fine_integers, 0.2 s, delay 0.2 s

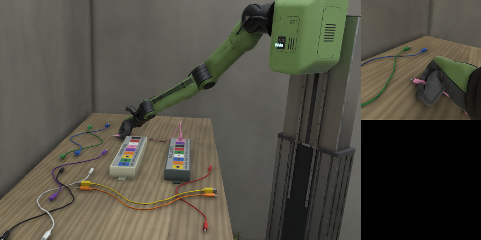R 346 -705 -4, 47 -16 -87, -32 -95 0, 1, tips 18 34 106, 19 57 107, 7 44 66, -10 41 58. Base. Camera 1077 736 543, -58 -77 -27, -81 59 4
34594,-70486,-412,29175,-4806,7823,84,1818,3437,10565,1854,5685,10693,675,4358,6595,-1005,4112,5839,0,0,0

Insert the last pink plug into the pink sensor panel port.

34344,-70957,1905,29181,-3005,7491,0,1909,4453,10076,2062,4641,10215,676,4471,6255,-1006,4228,5611,28,0,-3
